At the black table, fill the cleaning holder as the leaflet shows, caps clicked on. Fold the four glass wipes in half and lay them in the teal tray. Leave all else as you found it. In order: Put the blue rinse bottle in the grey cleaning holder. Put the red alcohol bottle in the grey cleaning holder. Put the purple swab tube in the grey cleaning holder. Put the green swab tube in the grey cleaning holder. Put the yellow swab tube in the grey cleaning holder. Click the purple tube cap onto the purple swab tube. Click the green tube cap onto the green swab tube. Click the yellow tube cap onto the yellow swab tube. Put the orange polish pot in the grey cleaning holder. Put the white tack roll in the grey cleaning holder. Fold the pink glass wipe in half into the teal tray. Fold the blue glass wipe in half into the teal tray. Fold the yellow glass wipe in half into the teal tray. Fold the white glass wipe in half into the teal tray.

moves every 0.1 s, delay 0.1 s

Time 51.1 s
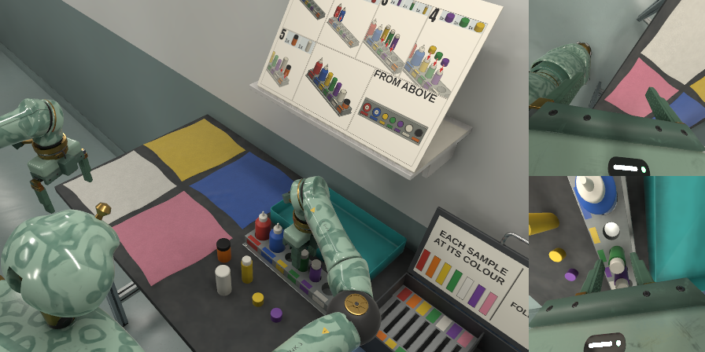C541 R528719428501600500573500568046e541669357 L387685445500600499546500589110e322652421

R487464498
R473476497
R460491496
R455499496
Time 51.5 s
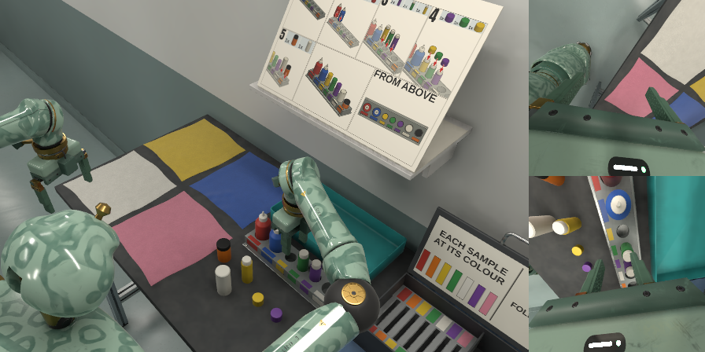C541 R519709427501600500573499568046e540664358 L387685445500600499546500589110e322652421

R455500495
R455500495e490506513
R458504496e490509513
R470518497e493515510
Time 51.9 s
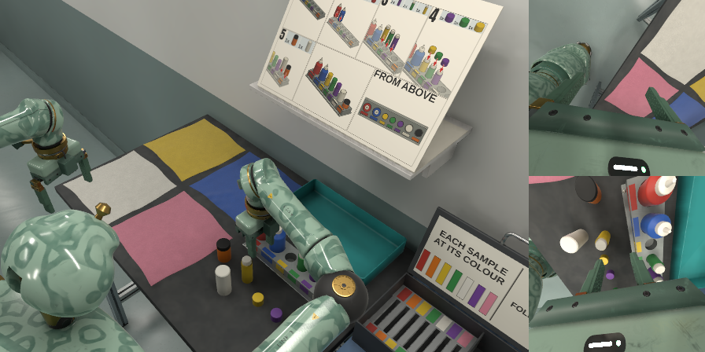C541 R497710425501600500573499568046e535666364 L387685445500600499546500589110e322652421

R482533498e497523506
R493536499
R498532499
R500523500
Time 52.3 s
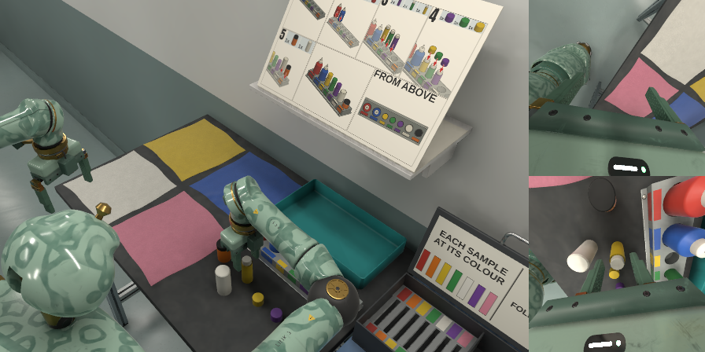C541 R493724424500600500573500568046e534675365 L387685445500600499546500589110e322652421

R500514500
R500506499
R500502499
hold
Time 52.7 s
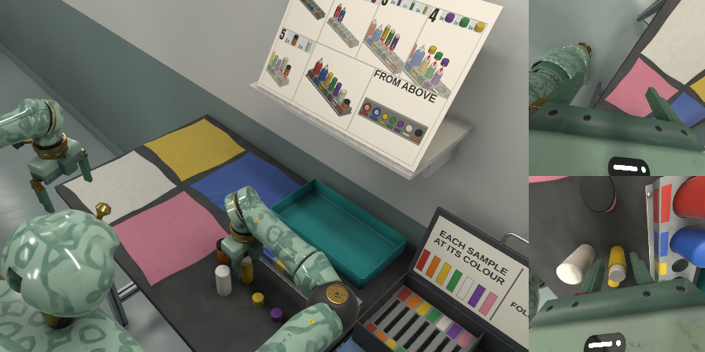C541 R493728424500600500573500568046e534677365 L387685445501600499546500589110e322652421

hold
R500499499500500500495
hold
R500499500500500500495
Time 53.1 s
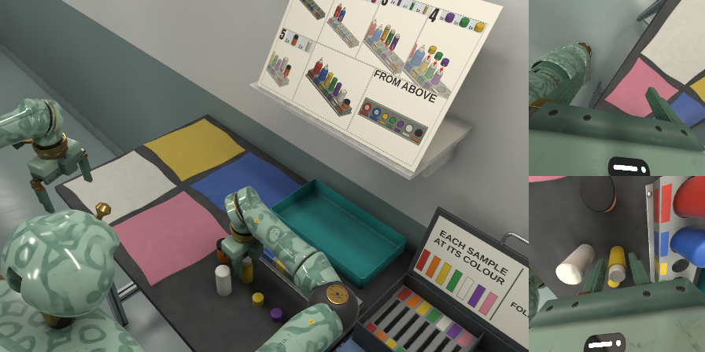C541 R493728424500600500573500568041e534678365 L387685445501600499546500589110e322652421

hold
R499499499500500500495
hold
R500499499500500500495
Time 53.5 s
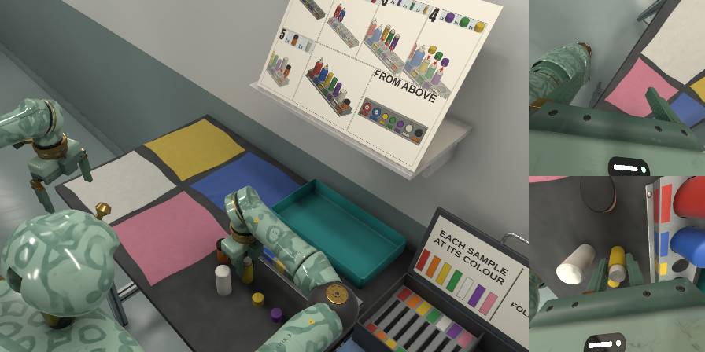C541 R493728424500600500573500568031e534677365 L387685445501600499546500589110e322652421

hold
R500500500500500500495
hold
R500500500500500500495
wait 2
R500495499
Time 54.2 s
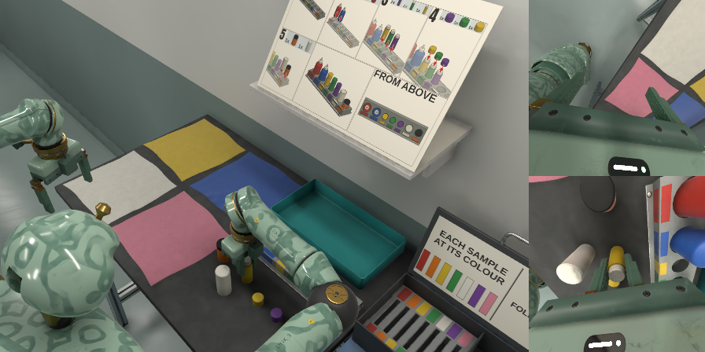C541 R493728424500600500573500568027e534677365 L387685445501600499546500589110e322652421

R500490499
R500481500
R501472500
R507468499
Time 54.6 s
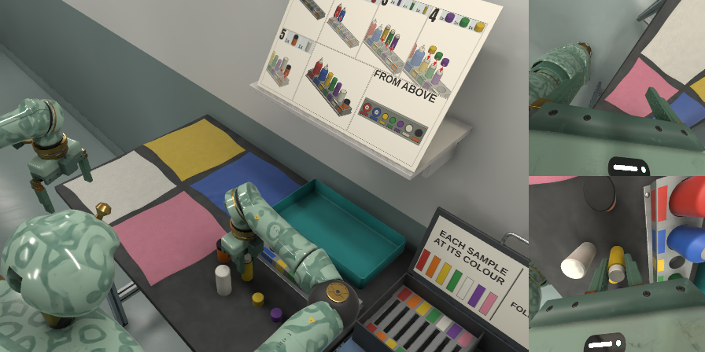C541 R493724424500600500573500568027e534675365 L387685445500600499546500589110e322652421

R515469499
R526478500
R535487502
R538493508
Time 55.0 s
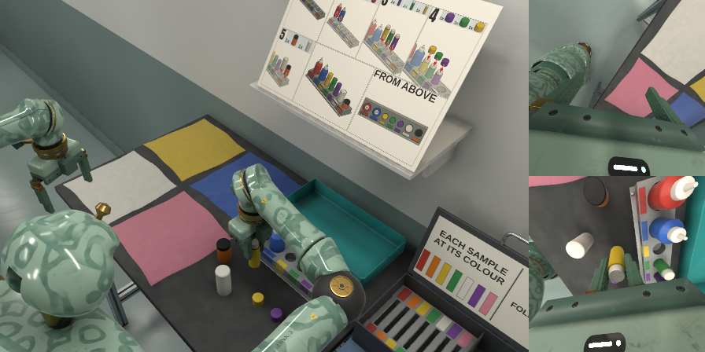C541 R499712424500600500573500568027e536666363 L387685445501600499546500589110e322652421

R535496515
R532499521501500499500
R527504523
R518514517
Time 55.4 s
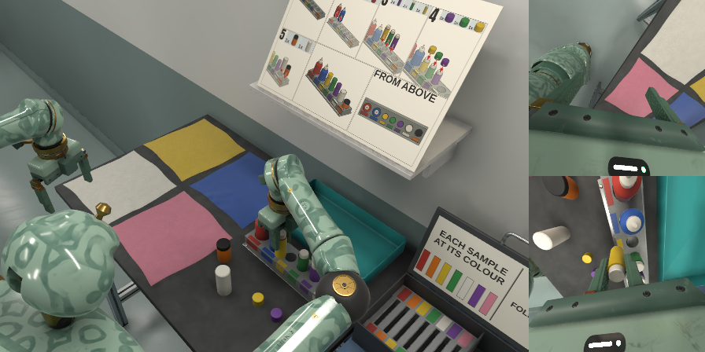C541 R515710431500600500573500568027e536664362 L387685445501600499546500589110e322652421

R509522509e498516505
R503519503
R500512501
R500505500
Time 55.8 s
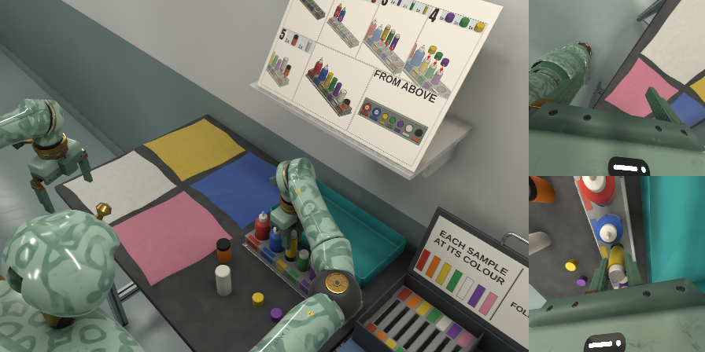C541 R521718436501600500573499568027e534669365 L388685445500600499546500589110e322652421

hold
R500500499
hold
hold
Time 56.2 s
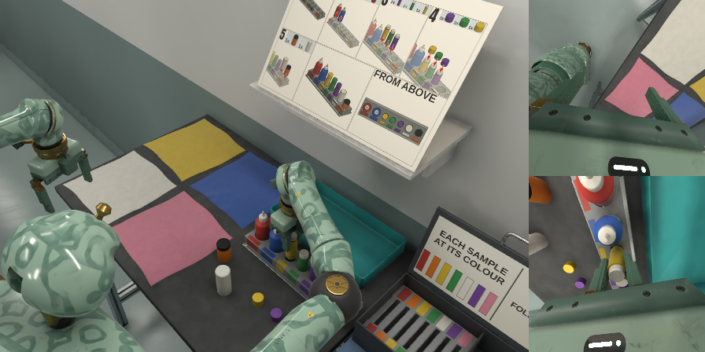C541 R521719436501600500573499568027e534669365 L387685445501600499546500589110e322652421

hold
R499500499
R499502499
R500504499
R500505499
R500505499
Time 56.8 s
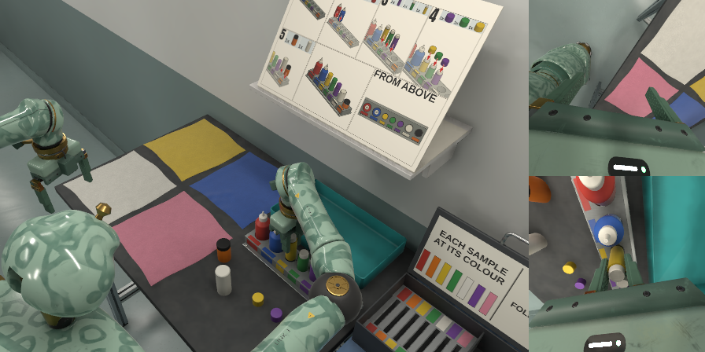C541 R521720436501600500573499568027e534670365 L387685445501600499546500589110e322652421

R499503500
R499501500
hold
hold
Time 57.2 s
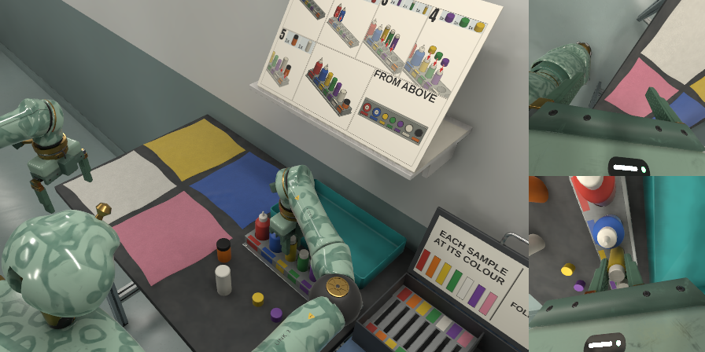C541 R520722436501600500573499568027e534671365 L387685445501600499546500589110e322652421

R500501499
R500502499
R500505499
R500507500
R500508500
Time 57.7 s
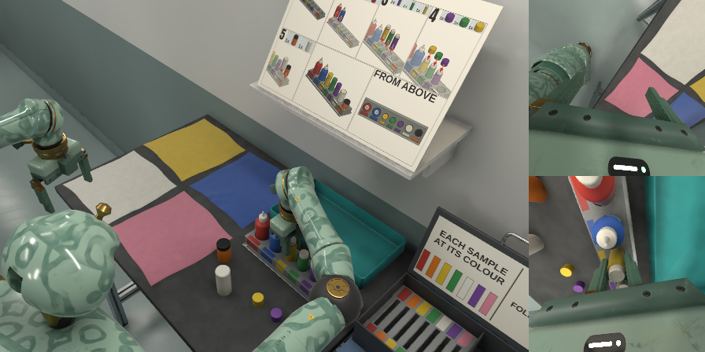C541 R520724435501600500573499568027e535672365 L387685445501600499546500589110e322652421

R500508499
R500506499
R500503500
R500502500
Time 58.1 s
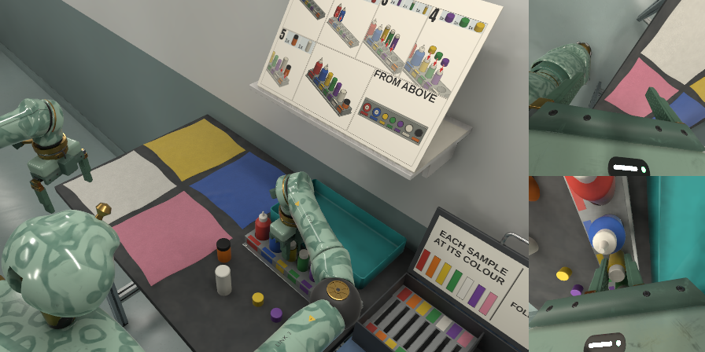C541 R521727435501600500573499568027e535674365 L387685445501600499546500589110e322652421

hold
hold
R500502500500500500519
hold
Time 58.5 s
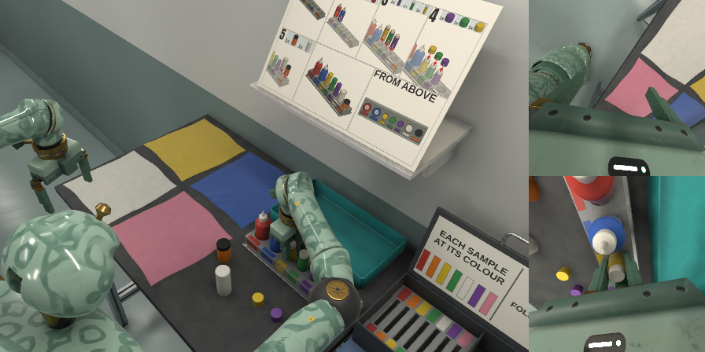C541 R521727436501600500573499568030e535674365 L387685445501600499546500589110e322652421

hold
hold
hold
hold
R500495499
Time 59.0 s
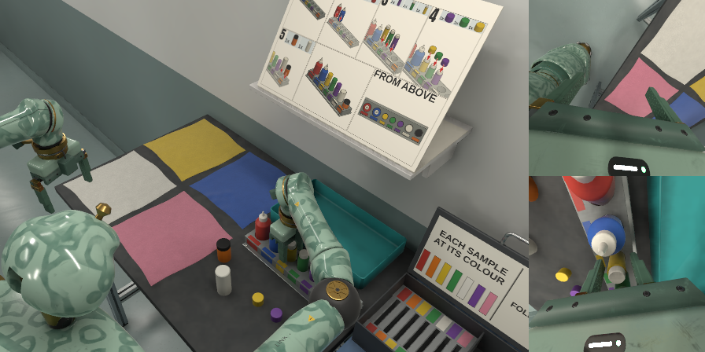C541 R521727436501600500573499568046e535674365 L387685445501600499546500589110e322652421

R499488499
R499478499
R499470498
R498465494
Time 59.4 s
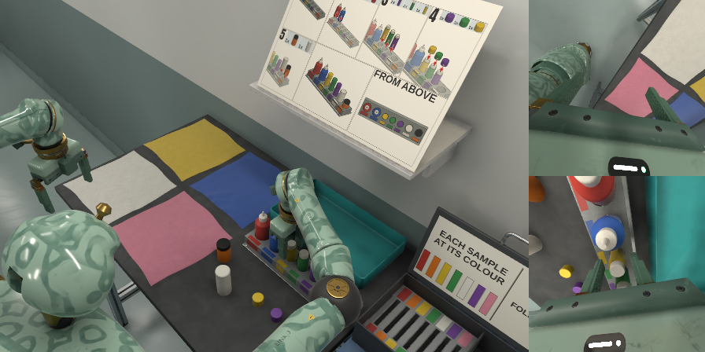C541 R520720435501600500573499568046e534669365 L387685445500600499546500589110e322652421

R496466487
R493480474
R491495462
R490502458e522509472
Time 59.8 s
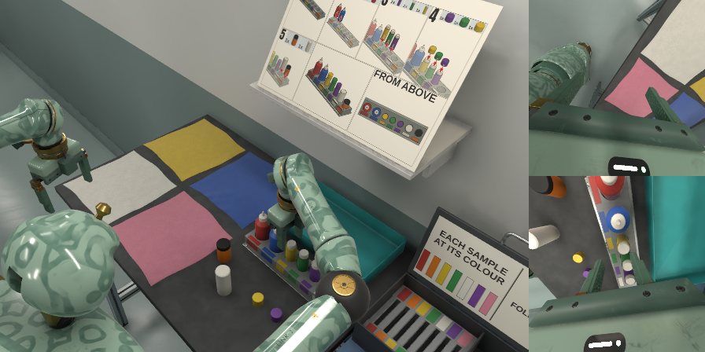C541 R518710427501600501573499568046e541664357 L387685445501600499546500589110e322652421

R489504457
R489505457
R489507458
R490515462
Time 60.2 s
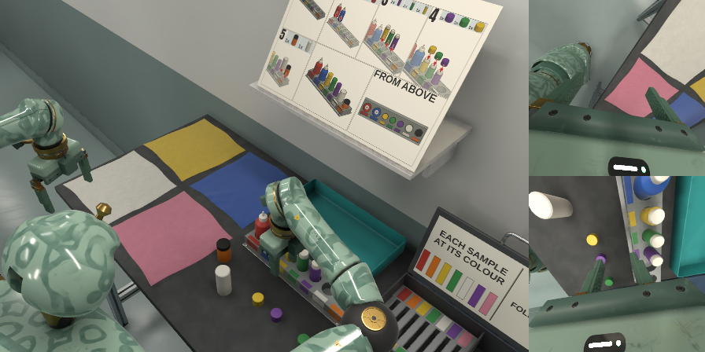C541 R514711409501600501573498568046e549668344 L387685445501600499546500589110e322652421

R491524468
R495534480
R498540491
R499538498
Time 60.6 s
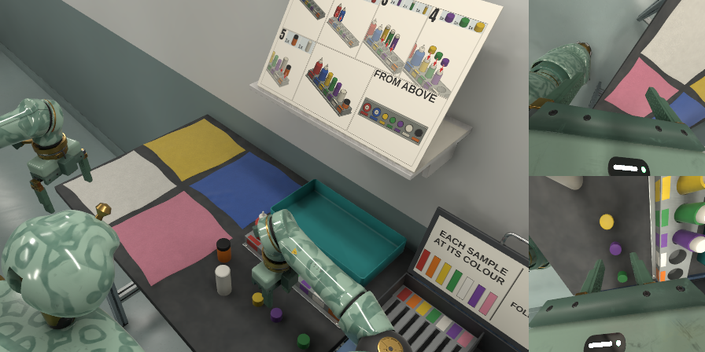C541 R511724397501600501573499568046e552676338 L387685445501600499546500589110e322652421

R499533499
R500523499
R500513499
R500506500
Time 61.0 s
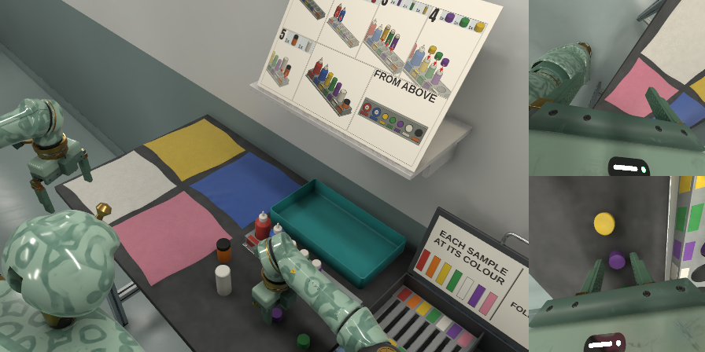C541 R511736397500600500573500568046e552682338 L387685445501600499546500589110e322652421

hold
hold
hold
R500499499500500500460
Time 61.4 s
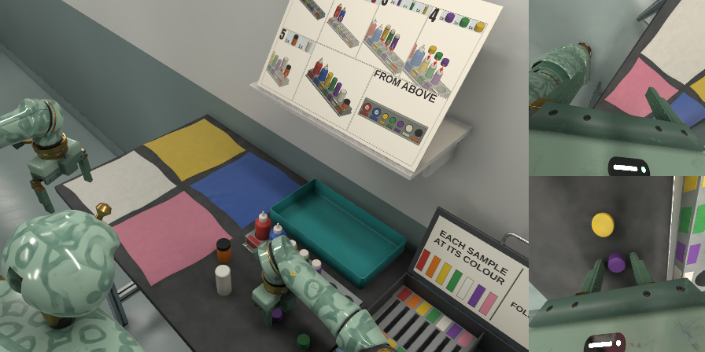C541 R511737397500600500573499568046e552682338 L387685445501600499546500589110e322652421

R500499499500500500460
R500499500500500500469
hold
hold
hold
